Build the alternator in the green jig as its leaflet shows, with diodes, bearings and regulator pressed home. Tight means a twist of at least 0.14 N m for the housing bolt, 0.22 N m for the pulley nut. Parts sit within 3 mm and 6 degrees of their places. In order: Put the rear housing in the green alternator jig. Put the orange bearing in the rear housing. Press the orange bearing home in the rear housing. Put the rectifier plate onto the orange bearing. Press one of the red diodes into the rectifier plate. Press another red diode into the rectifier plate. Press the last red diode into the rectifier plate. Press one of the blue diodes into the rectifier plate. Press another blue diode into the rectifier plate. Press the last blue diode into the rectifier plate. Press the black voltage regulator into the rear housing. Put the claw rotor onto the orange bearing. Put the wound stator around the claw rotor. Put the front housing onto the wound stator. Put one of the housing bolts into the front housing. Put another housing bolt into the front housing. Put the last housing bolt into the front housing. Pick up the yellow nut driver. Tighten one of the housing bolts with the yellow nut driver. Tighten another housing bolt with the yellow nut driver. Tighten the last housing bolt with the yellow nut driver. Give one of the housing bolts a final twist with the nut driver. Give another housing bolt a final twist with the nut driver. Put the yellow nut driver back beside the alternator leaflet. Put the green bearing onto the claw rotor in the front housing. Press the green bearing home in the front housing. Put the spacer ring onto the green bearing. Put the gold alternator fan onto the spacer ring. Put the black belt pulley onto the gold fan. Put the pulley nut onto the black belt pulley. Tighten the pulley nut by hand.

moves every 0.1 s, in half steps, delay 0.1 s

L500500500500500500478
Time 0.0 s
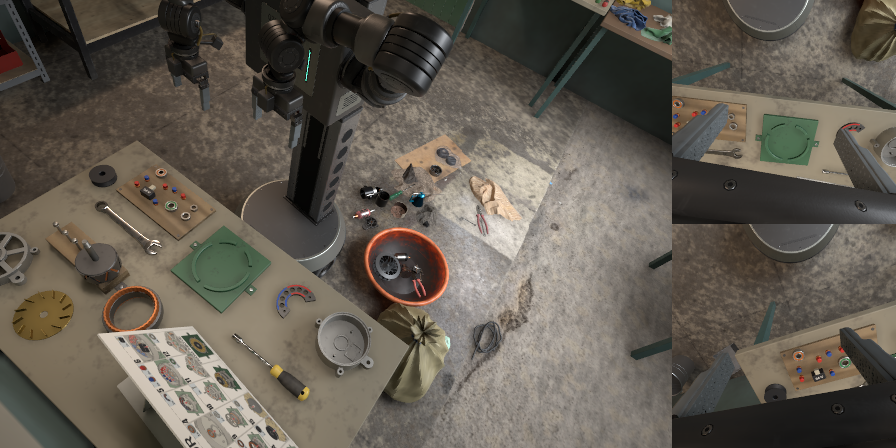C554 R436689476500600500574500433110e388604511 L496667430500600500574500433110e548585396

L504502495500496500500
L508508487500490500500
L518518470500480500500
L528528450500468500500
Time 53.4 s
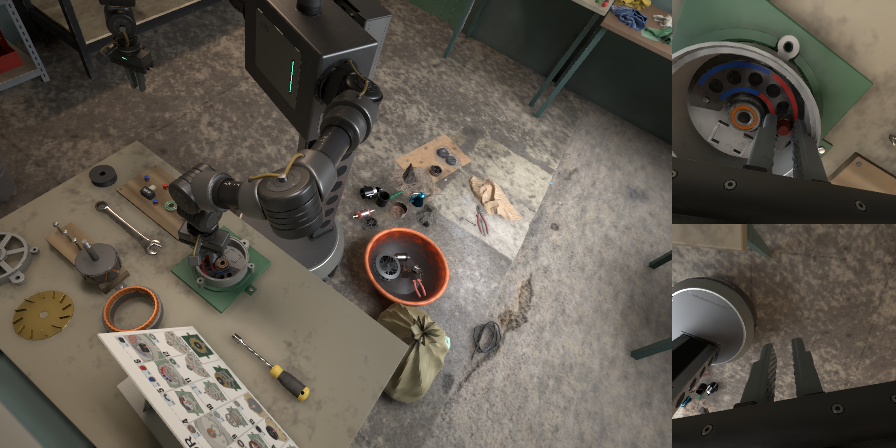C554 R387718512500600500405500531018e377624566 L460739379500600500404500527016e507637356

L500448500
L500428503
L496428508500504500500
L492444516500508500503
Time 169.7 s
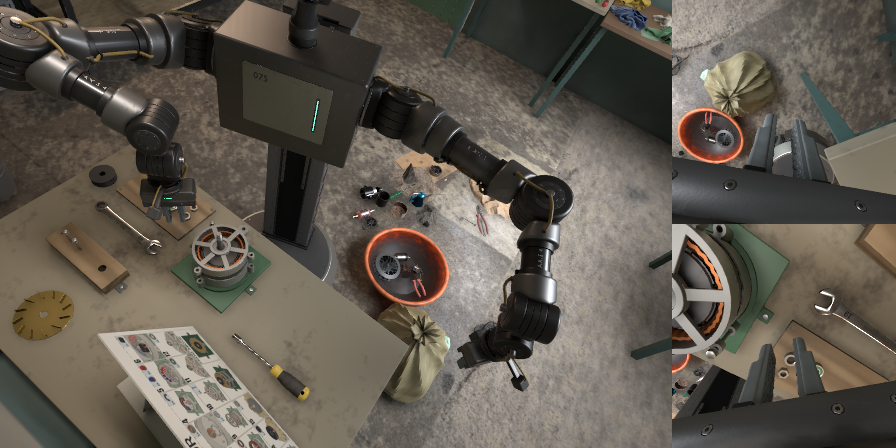C554 R435714391500600500401500489020e383618408 L624730316499600500403499475016e634640373

R392504485498536501500e431510565
R393504486498536501500e437508566
R393504486500536500500
R392504485500536500500
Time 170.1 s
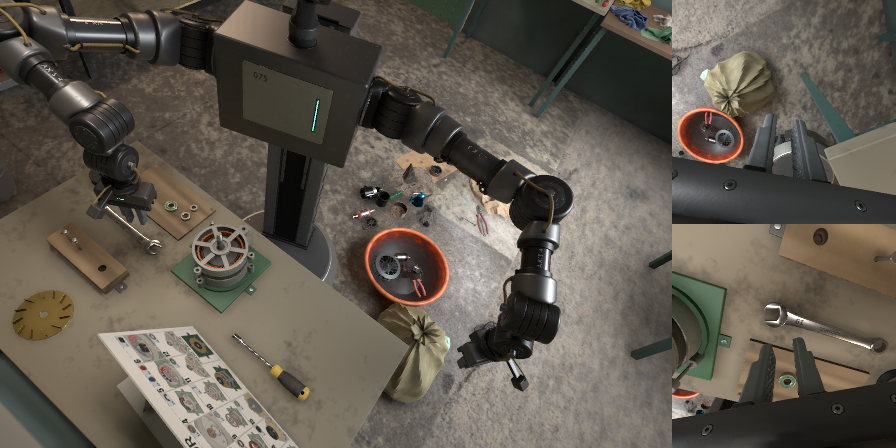C554 R411715387501600500402500518020e369621422 L624730317499600500403499475016e634640373

R394504484498536501500
R395504485500536503500
R395504485501536502500
R403504487500534500500e479508535
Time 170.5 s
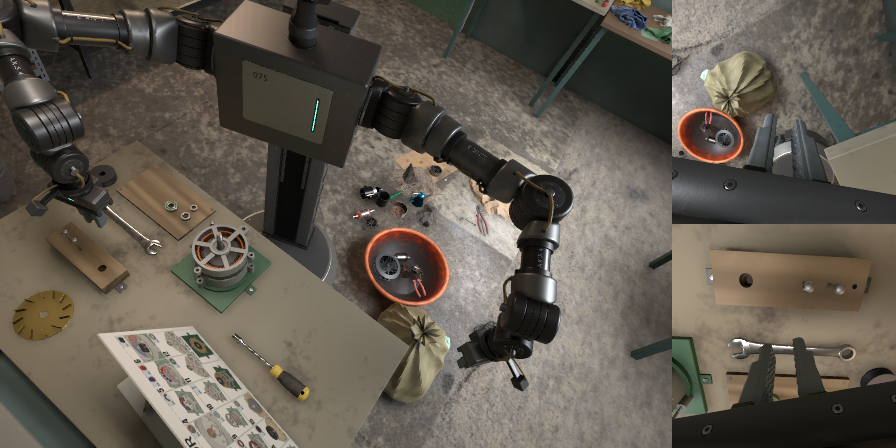C554 R389716384500600501410500543020e361624432 L624730317499600500403499475016e634640373

R412504488498530501500e484504529
R433502490498522501500
R455500493500514503500
R478500497501508502500
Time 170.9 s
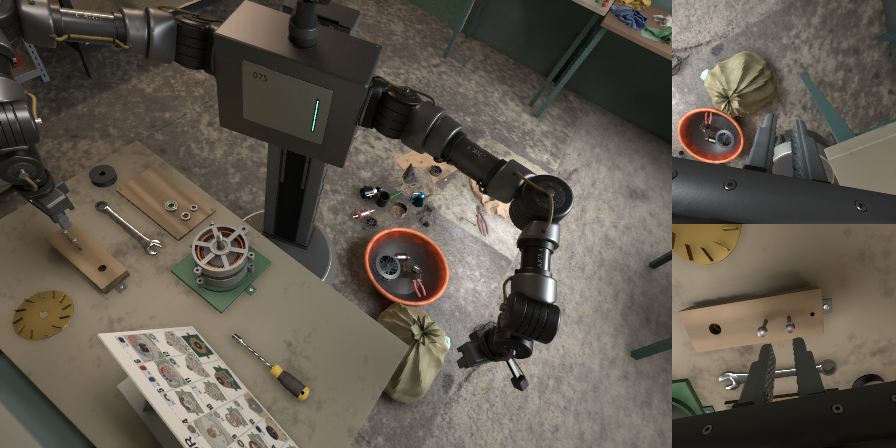C554 R376716382500600500417500556020e359625437 L624730317499600500403499475016e634640373

R492500499
hold
R500500500498500501500
hold
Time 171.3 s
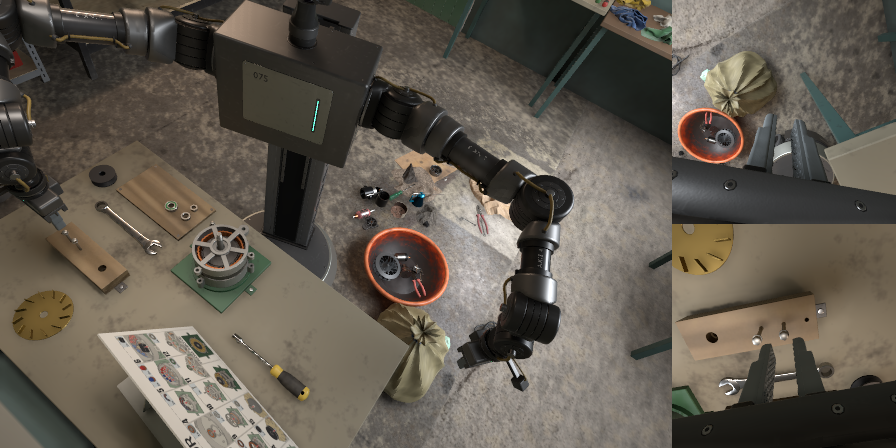C554 R376717382500600500417500556020e359626437 L624730316499600500403499475016e634640373

hold
R500508500
R500518500500502500500
R500530500500504500500
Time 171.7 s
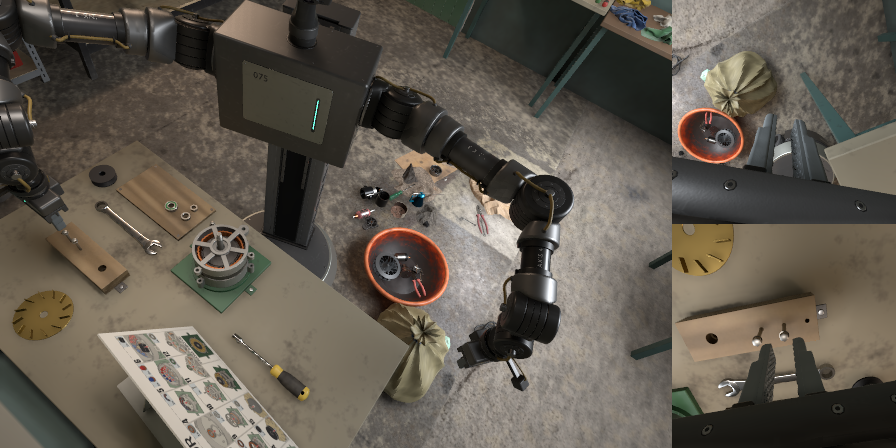C554 R376718382500600500418500557020e359627436 L624730317499600500403499475016e634640373

R500536500500506500500
R500534500
R500528500
R501520502
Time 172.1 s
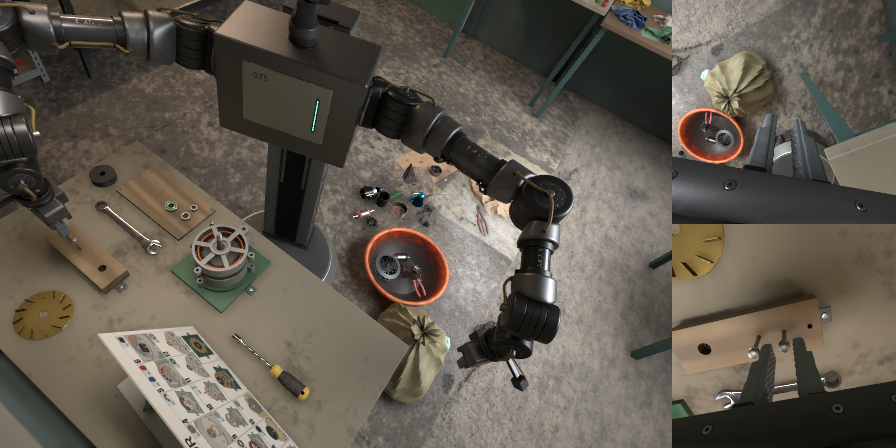C554 R376725382500600500419500559020e358631435 L624730316499600500403499475016e634640373

R500514500
R500508500
hold
hold
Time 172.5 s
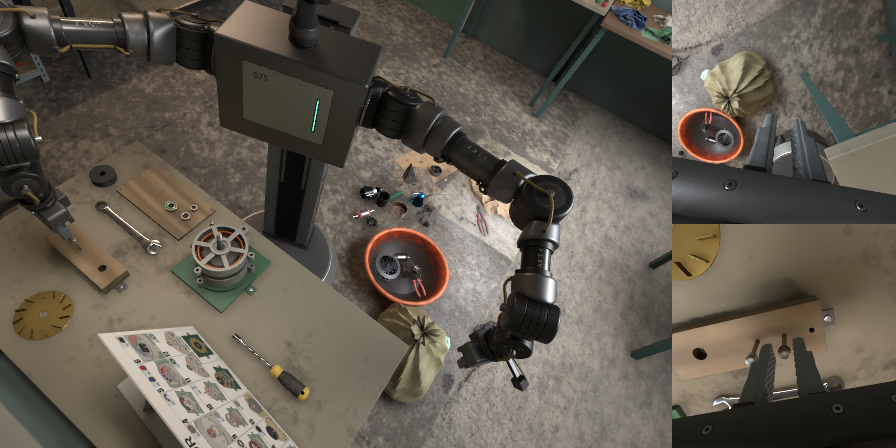C554 R376727382500600500419500559020e358632435 L624730316499600500403499475016e634640373

R500500500500500500480
hold
hold
hold
hold
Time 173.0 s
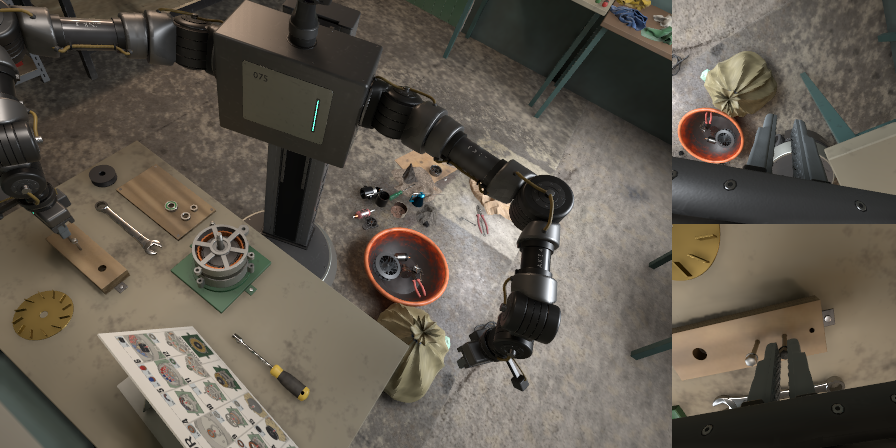C554 R376727382500600500419500559009e358632434 L624730316499600500403499475016e634640373

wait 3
R501488502
R501474502
R500450500
R500430500
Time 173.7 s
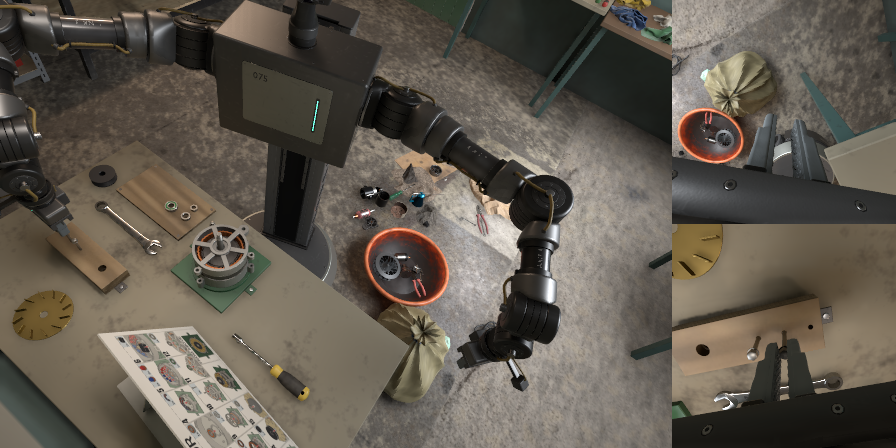C554 R376722382500600500419500559009e358629436 L624730316499600500403499475016e634640373

R500416500e507452512
R504416499e508450511
R515432497e511458505
R531454492e519462489
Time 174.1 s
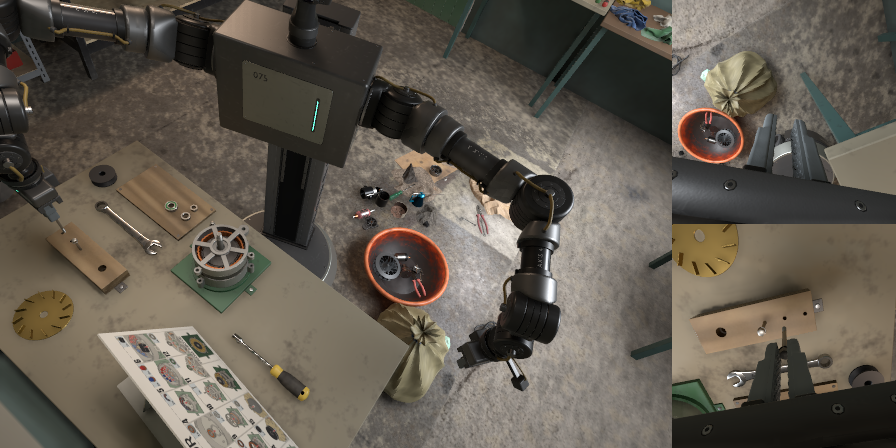C554 R377706382500600500419500559009e360620438 L624730317499600500403499475016e634640373

R555474484e529462472
R576484479e533468461
R594490476e538478450
R602490473
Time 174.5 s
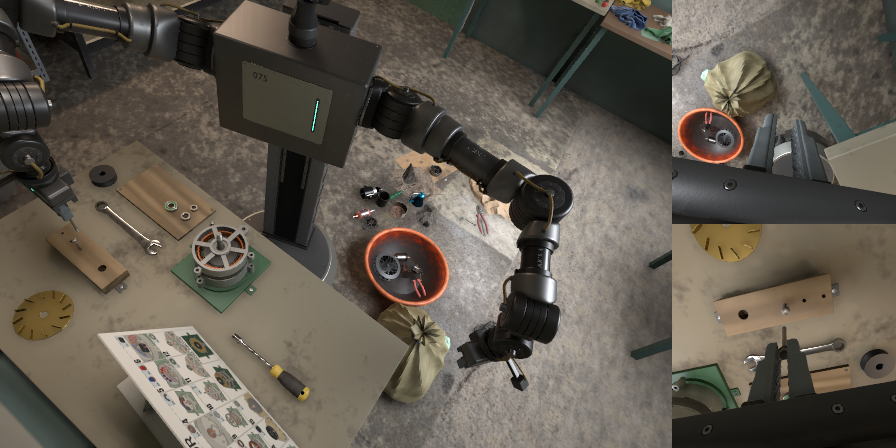C554 R391702378499600500419499559009e366614431 L624730316499600500403499475016e634640373

R609490472
R609492472
R608490471
R608490471e565484440
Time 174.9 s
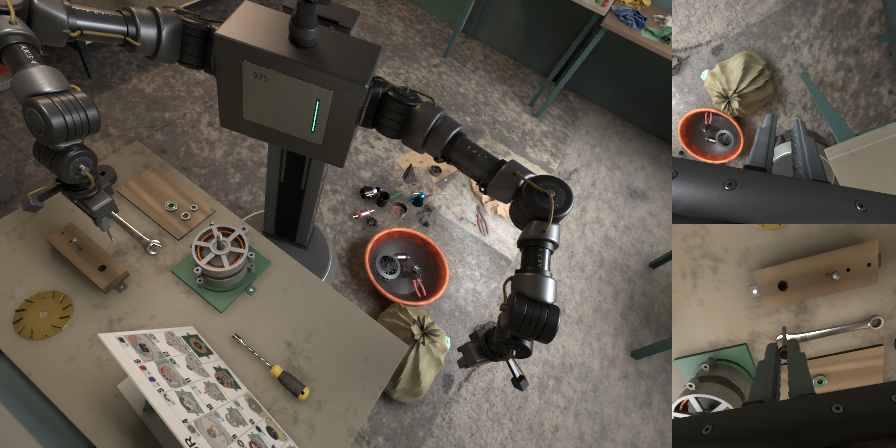C554 R414700372499600500419499559009e377611417 L624730316499600500403499475016e634640373

R607490474e569484442
R607490474e573488444
R606490472e577492446
R603490472e579494449
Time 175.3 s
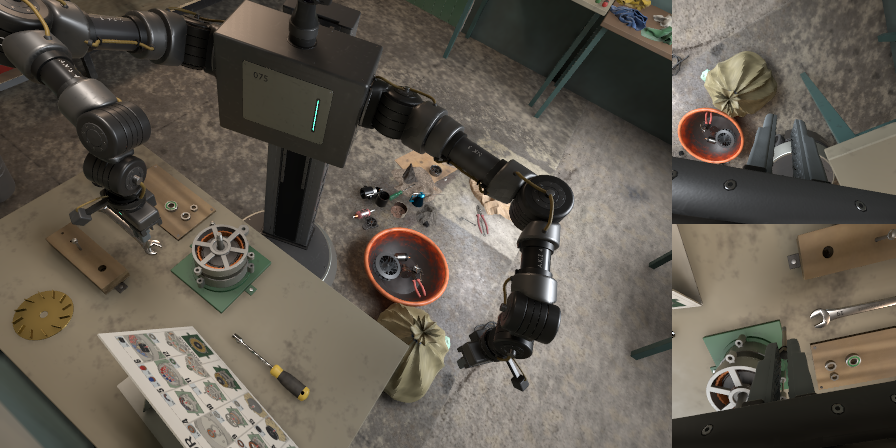C554 R436698366499600500419499559009e393608405 L624730317499600500403499475016e634640373

R600492474e578494455
R592494477
R571496482
R548500487
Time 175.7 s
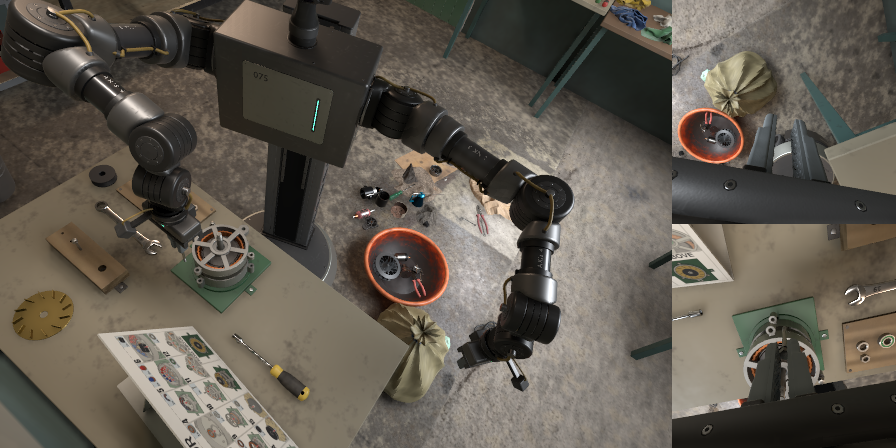C554 R455696362499600500419499559009e408608397 L624730316499600500403499475016e634640373

R522508493
R506512498
R500512500
R500508500
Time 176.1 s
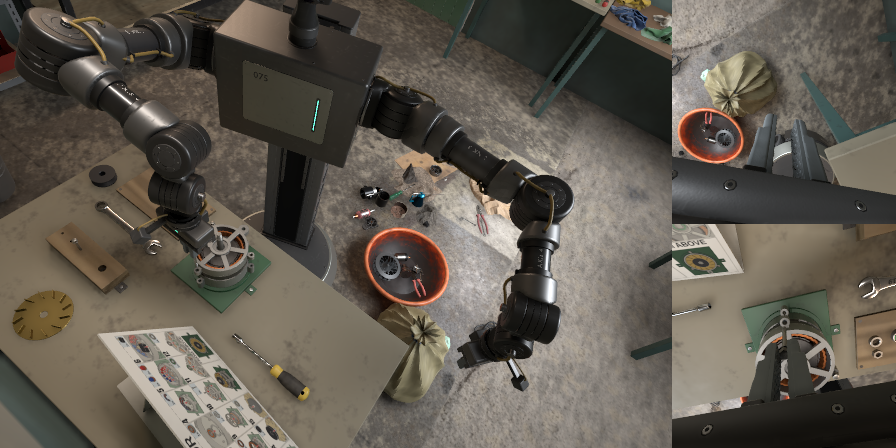C554 R458698361500600500419500559009e411609395 L624730316499600500403499475016e634640373

hold
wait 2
R498500501
hold
hold
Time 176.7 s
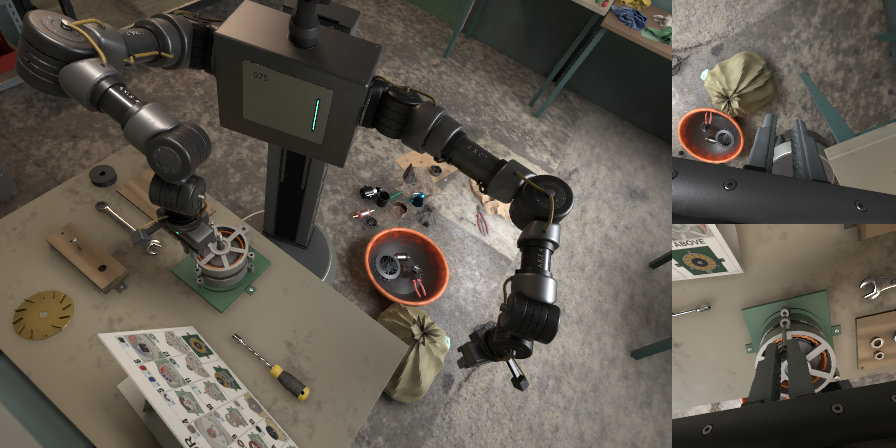C554 R458699361500600500419500559009e411610395 L624730316499600500403499475016e634640373

R498504501
R498508501
R498514501
R498518501
R498516501
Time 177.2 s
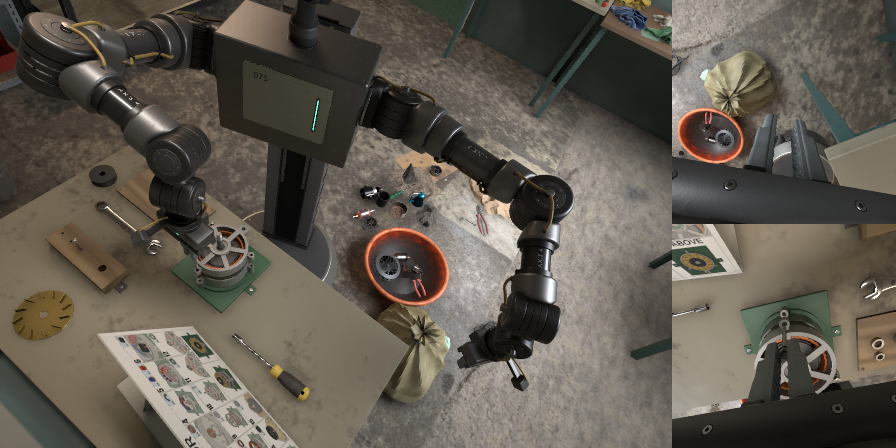C554 R458701361500600500419500559009e411611394 L624730316499600500403499475016e634640373

R500512500
R500512500
R500518500
R500524500
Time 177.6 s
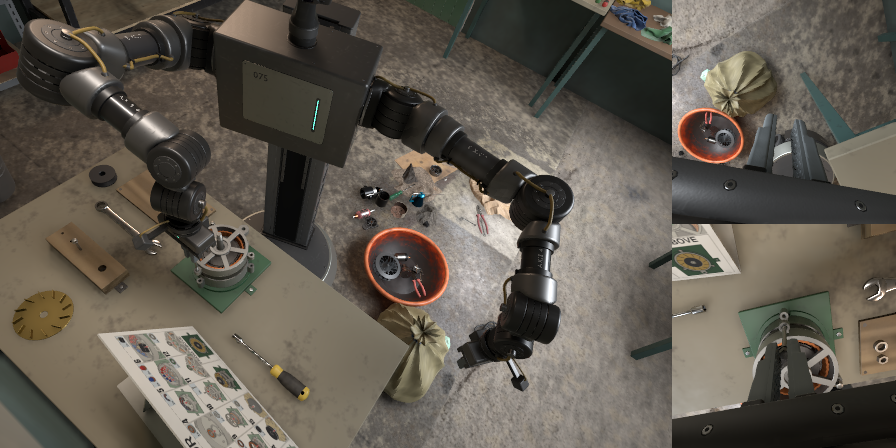C554 R458704361499600500419499559009e410614393 L624730316499600500403499475016e634640373

R500530500
R500538500
R500542500
R500540500
